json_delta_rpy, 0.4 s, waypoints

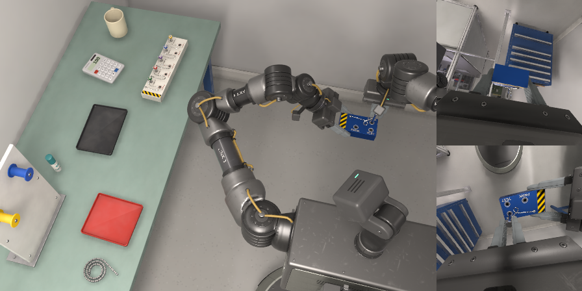R 467 6 338, 0 1 -100, 0 100 1, 12. L 455 77 269, 0 -77 -64, 100 0 0, 60. Camera -329 208 1489, 45 16 -88, 25 -97 -5

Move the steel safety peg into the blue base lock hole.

{"right": {"position": {"x": -0.8, "y": 1.0, "z": -3.2}, "rotation": {"roll": -0.7, "pitch": 0.9, "yaw": 0.0}, "grip": 0.00}, "left": {"position": {"x": -0.4, "y": 0.3, "z": 1.6}, "rotation": {"roll": -0.4, "pitch": 0.0, "yaw": 0.0}, "grip": 0.45}}
